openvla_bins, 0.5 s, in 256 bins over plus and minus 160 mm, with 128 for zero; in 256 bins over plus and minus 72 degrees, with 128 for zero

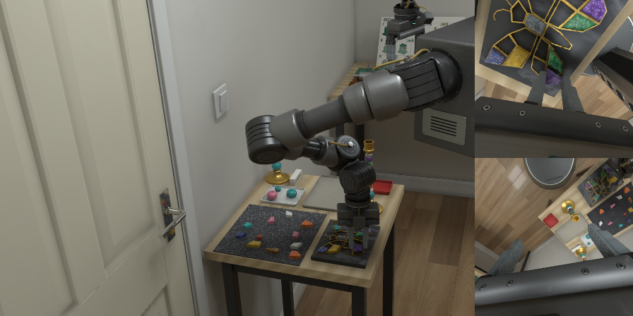R 478 -280 1689, 9 90 42, -78 33 -54, 110. L 338 239 1654, 9 90 42, 99 -4 -13, 26. Camera 989, -9 -90 -42

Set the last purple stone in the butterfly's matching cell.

128 128 128 128 128 128 255 129 135 131 128 128 128 47
